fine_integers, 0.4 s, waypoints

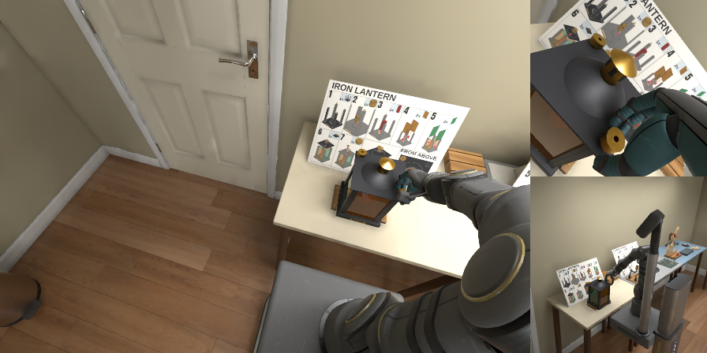R 410 -80 196, -2 0 -100, 100 5 -2, 32, tips 13 17 104, 20 62 105, 6 62 105. Base. Head 16 56. Camera 7 178 747, 54 15 -83, 28 -96 0
41011,-7991,19630,-21520,-22698,215,3242,1264,1677,10431,2033,6199,10522,565,6160,10489,0,0,0,2800,9784

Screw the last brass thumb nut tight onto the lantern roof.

41300,-8081,19803,-9178,-30074,42,3266,1277,1653,10432,2026,6234,10518,562,6165,10485,-14,-28,-5,2787,9780
